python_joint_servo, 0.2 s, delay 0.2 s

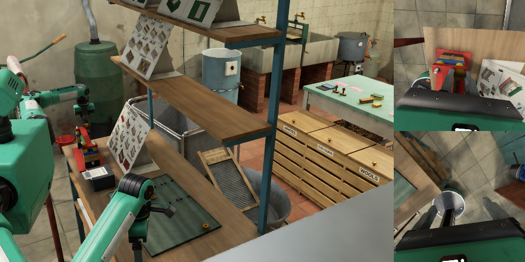R joints 72 53 -53 116 -90 115 -121, 506 -279 1186, 0 0 -100, 0 -100 0, 110. L joints 97 117 -103 58 92 -83 49, 75 937 1025, 0 -1 -100, 95 32 -1, 26. Torso joints 748. Base. Camera 621 -1097 1957, 5 90 -44, 100 -5 0
right.servo_j([1.254, 0.920, -0.924, 2.022, -1.578, 2.004, -2.103])
right.gripper.move(0.110)
left.servo_j([1.690, 2.050, -1.806, 1.006, 1.600, -1.444, 0.855])
left.gripper.move(0.026)
torso.move(0.748)
base.move(0.000, 0.000, 0.000)

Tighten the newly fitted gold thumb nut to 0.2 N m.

right.servo_j([1.254, 0.918, -0.925, 2.022, -1.579, 2.004, -2.102])
left.servo_j([1.684, 2.048, -1.806, 1.004, 1.601, -1.431, 0.085])
left.gripper.move(0.000)
